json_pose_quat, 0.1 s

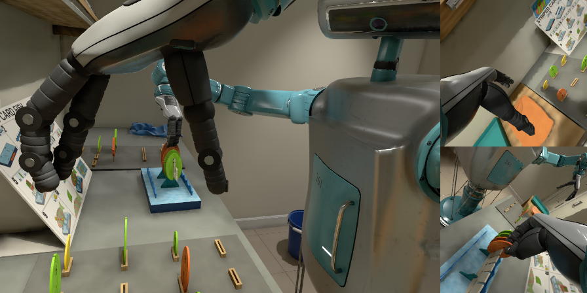R 498 -313 169, 4 5 -100, -35 94 3, 2, tips 15 36 125, 24 54 126, 7 53 126. L 450 288 317, 0 0 -100, -100 0 0, 96, tips 15 12 123, 21 -106 124, 4 -106 125. Base. Camera 404 482 399, -6 -96 -28, -99 4 9
{"right": {"position": [0.498, -0.313, 0.169], "rotation": [0.026, -0.178, 0.983, 0.020], "gripper": 0.002, "thumb": [0.015, 0.036, 0.125], "index": [0.024, 0.054, 0.126], "middle": [0.007, 0.053, 0.126]}, "left": {"position": [0.450, 0.288, 0.317], "rotation": [0.001, 0.708, -0.706, 0.001], "gripper": 0.096, "thumb": [0.015, 0.012, 0.123], "index": [0.021, -0.106, 0.124], "middle": [0.004, -0.106, 0.125]}, "base": [0.000, 0.000, 0.000]}

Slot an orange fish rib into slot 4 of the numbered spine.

{"right": {"position": [0.498, -0.314, 0.174], "gripper": 0.008, "thumb": [0.015, 0.033, 0.125], "index": [0.024, 0.056, 0.126], "middle": [0.007, 0.056, 0.126]}, "left": {"position": [0.450, 0.289, 0.317]}}
